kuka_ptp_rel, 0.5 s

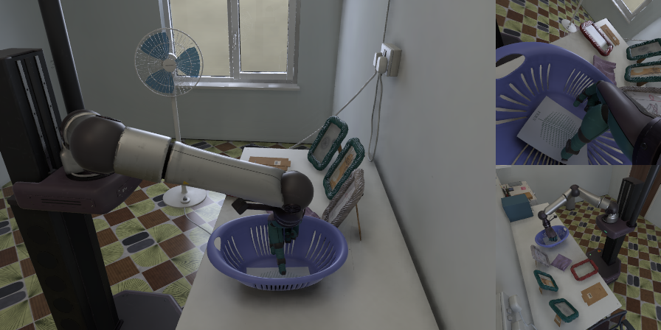R joints 52 75 64 70 -36 75 -99, 566 -124 51, 2 -14 -99, -19 97 -14, 65, tips 11 -25 117, 21 65 125, 6 44 74, -10 40 66, -21 39 60. Torso joints 667. Camera 602 -779 617, -14 88 -45, 99 14 -2

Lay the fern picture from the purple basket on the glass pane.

PTP_REL {A1 -4.06, A2 -8.20, A3 -6.50, A4 7.05, A5 -9.33, A6 -8.24, A7 8.77}
GRIP(64.7)
